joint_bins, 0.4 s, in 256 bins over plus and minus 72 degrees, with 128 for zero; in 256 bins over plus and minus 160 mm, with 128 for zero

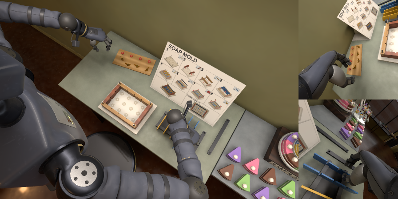R joints 59 47 -95 97 -142 94 -42, 482 -327 69, 0 0 -100, 23 -97 0, 24, tips 15 28 124, 24 66 125, 6 67 125, -10 40 66, -21 39 60. L joints 41 82 -62 123 62 -40 17, 440 300 202, 0 0 -100, -87 50 0, 37, tips 15 -21 125, 23 -72 126, 6 -73 125, -10 -40 66, -21 -39 60. Torso joints 879. Base. Camera 200 -334 1054, 25 28 -93, 75 -66 1

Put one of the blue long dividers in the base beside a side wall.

125 126 127 123 126 124 129 35 128 132 128 128 123 128 128 124 128 128 128 128 128 128 128 128 128 128 128 128 128 128 97 128 128 128 128 128 128 128 128 128 128 128 128 128 128 128 128 128 128 128
